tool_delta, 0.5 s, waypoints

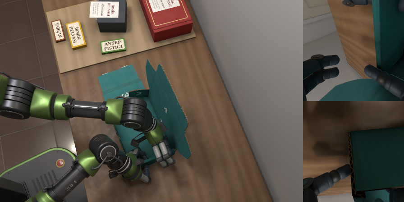R -19 1182 210, 42 87 24, -42 -5 90, 5, tips 0 -10 129, 12 13 130, -12 12 131. L 65 1108 211, 50 55 -67, 6 75 66, 39, tips 0 26 127, 12 -30 131, -12 -30 131. Base. Camera 1208, 0 94 35, 100 0 0

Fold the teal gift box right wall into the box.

R499500498500500501498t500500500i500501500m500495497 L511516508503502497522t500534505i500501500m500500500 B500500500
